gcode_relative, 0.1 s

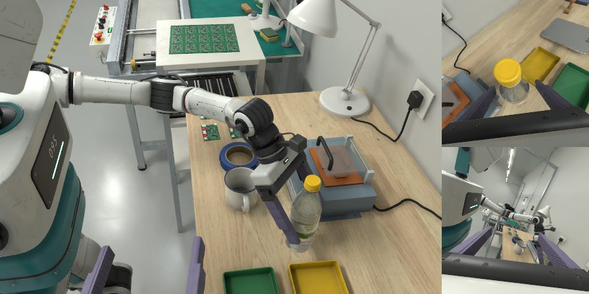R 330 -239 1186, 19 98 -7, 96 -17 24, 128. L 637 -77 994, 42 -40 -81, -69 -73 0, 110. Camera 392 -528 1648, 9 73 -68, 99 -12 0

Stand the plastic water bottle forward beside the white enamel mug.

G4 P0
